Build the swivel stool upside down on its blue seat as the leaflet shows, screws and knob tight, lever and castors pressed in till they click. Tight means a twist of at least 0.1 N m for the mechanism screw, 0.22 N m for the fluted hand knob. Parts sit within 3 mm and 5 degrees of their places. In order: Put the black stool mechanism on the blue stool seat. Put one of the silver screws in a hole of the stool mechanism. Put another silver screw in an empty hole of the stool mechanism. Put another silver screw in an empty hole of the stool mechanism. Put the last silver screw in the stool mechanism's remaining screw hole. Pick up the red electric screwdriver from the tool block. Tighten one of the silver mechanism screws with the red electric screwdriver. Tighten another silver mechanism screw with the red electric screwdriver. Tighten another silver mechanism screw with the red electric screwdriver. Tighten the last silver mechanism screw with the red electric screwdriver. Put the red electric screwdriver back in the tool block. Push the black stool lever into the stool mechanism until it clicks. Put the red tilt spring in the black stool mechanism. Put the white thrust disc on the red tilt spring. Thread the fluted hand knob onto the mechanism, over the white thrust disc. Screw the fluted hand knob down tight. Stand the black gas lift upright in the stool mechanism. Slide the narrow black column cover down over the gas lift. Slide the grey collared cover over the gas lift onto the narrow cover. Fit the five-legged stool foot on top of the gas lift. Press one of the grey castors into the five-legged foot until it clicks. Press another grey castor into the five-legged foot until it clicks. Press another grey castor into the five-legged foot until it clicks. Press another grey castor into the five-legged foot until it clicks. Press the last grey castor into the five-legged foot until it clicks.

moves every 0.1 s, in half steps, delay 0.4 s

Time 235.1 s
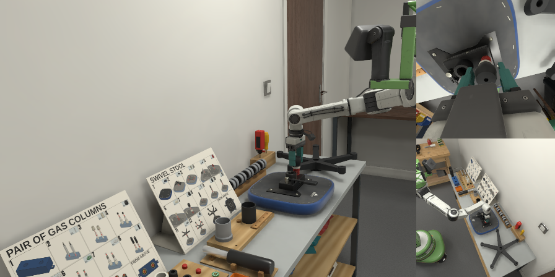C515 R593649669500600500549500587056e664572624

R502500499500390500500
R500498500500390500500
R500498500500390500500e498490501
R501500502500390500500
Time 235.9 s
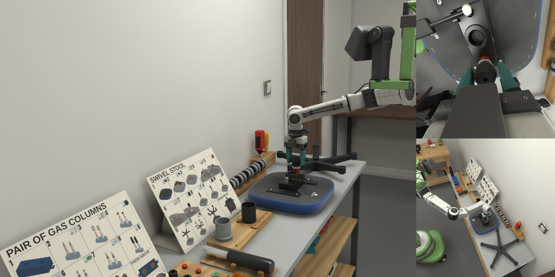C515 R593650669500600500407500536056e663567625

R501498502500390500500
R500500500500398500500e498494501
R502500499500434500500
hold
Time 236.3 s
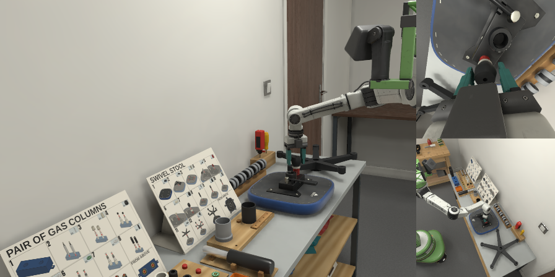C515 R593649669500600500406500467056e663565625

hold
R500498500500500500460
R500498500500500500460
R500498500500500500460
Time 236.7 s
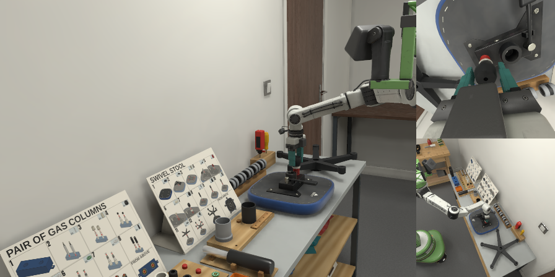C515 R593649669500600500433500426056e663564625

hold
R500500500
R500500500500500500460
R500500500500500500490
R500500500500500500490
R500500500500508500490
